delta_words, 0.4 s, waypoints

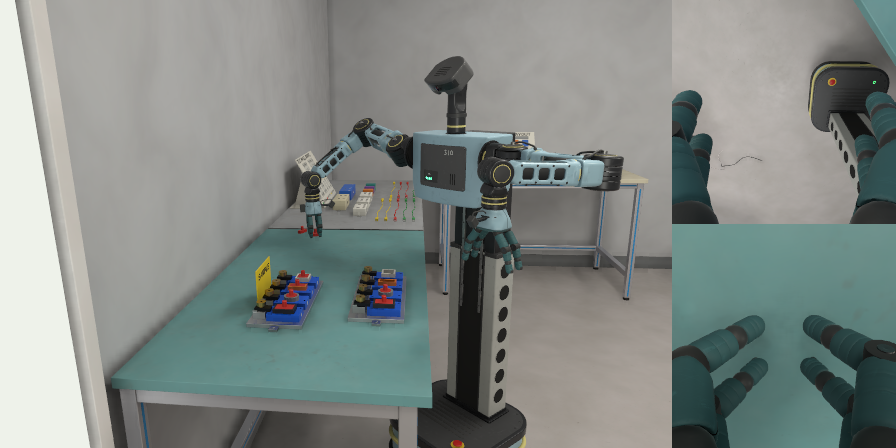R -102 569 2071, 4 100 -1, 16 -1 -99, 26, tips 19 -21 131, 19 21 131, -19 21 131, -19 -21 131. L 375 421 1234, 0 100 0, -60 0 80, 112, tips 19 66 131, 19 -66 131, -19 -66 131, -19 66 131. Base. Camera 621, -1 25 97, 100 3 0

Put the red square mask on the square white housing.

R left 11 up 23 away 66 ccw 3 tipleft 1 open 1i500500501m500500500r500499500 L right 0 B500500500
